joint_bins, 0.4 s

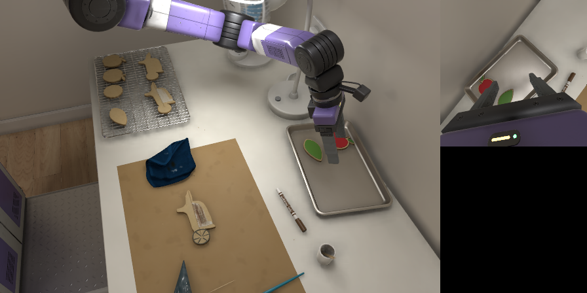R joints -13 61 71 105 130 97 -39, 804 -329 101, 29 -24 -93, -63 -77 0, 80. Torso joints 337. Camera 366 -795 774, 18 62 -76, 96 -28 0

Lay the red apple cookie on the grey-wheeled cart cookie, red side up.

110 121 130 110 142 123 116 185 128
